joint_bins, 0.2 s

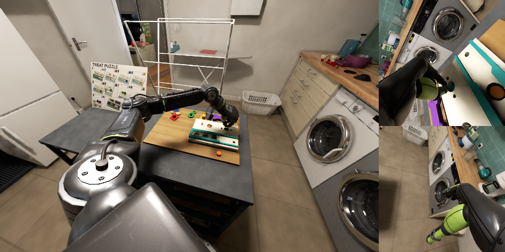R joints 9 129 19 115 -62 64 -145, 386 -305 345, 0 0 -100, 100 0 0, 96, tips 15 -12 123, 21 106 124, 4 106 125, -13 107 122, -28 104 102. L joints 70 57 -68 90 88 -54 -38, 571 267 67, 26 11 -96, -48 87 -4, 0, tips 15 -40 125, 17 -52 125, 7 -43 74, -10 -40 66, -21 -39 59. Torso joints 351. Base. Head 45 42. Camera 80 59 507, 53 53 -67, 71 -71 0

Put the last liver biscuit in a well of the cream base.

128 128 128 128 128 128 128 255 128 128 128 128 128 128 128 128 128 128 128 128 128 128 128 129 127 128 127 128 127 127 0 128 127 128 128 129 128 128 128 126 128 128 126 128 128 127 128 128 128 128 128 128
